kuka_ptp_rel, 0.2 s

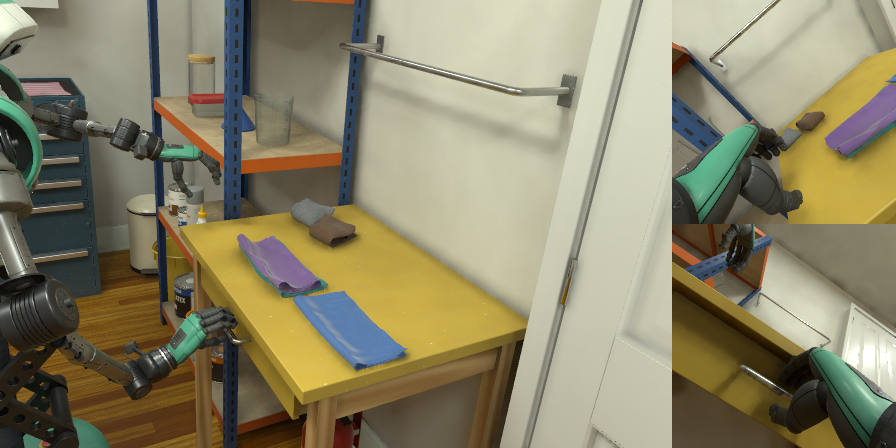R joints 16 43 -70 73 -108 -77 157, 461 -232 766, 95 14 -27, 26 4 96, 34, tips 15 22 124, 21 71 125, 4 71 125, -12 72 122, -27 74 109. L joints 64 46 -72 129 12 -76 72, 500 56 1006, 42 -6 -90, -89 14 -43, 60, tips 15 -9 125, 21 -84 126, 4 -84 125, -12 -85 122, -28 -86 109. Torso joints 283. Base. Camera 73 -1345 1515, 47 80 -38, 87 -48 7

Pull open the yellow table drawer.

R: GRIP(29.2)
R: SET_thumb({thumb_x -0.1, thumb_y 4.3, thumb_z -0.4})
R: SET_index({index_x 0.0, index_y -4.0, index_z 0.0})
R: SET_middle({middle_x 0.0, middle_y -5.7, middle_z 0.0})
R: SET_ring({ring_x 0.0, ring_y -6.0, ring_z 0.0})
R: SET_little({little_x -0.4, little_y -5.2, little_z 0.0})
L: GRIP(59.6)
